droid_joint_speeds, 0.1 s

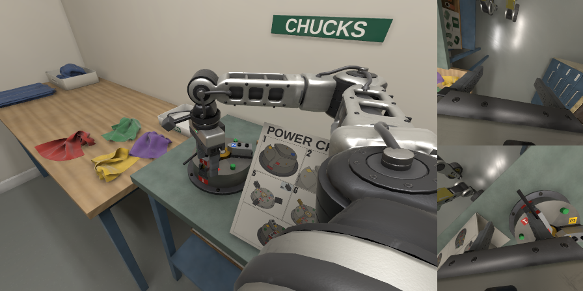R joints 77 82 -77 114 -92 90 -33, 368 -379 1005, 1 0 -100, 90 -43 1, 72. L joints 154 38 -118 94 138 -103 50, 357 188 1307, 0 0 -100, 0 100 0, 110. Torso joints 468. Base. Head -53 36. Camera 93 -70 1357, 49 -65 -58, -79 -61 0

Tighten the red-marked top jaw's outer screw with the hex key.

[0.02, -0.24, 0.04, -0.70, -0.07, 0.05, -0.81, 0.34, 0.01, 0.00, 0.00, 0.01, 0.00, 0.00, 0.01, 0.00, 0.000, 0.000, 0.000, 0.00, 0.00, 0.00]
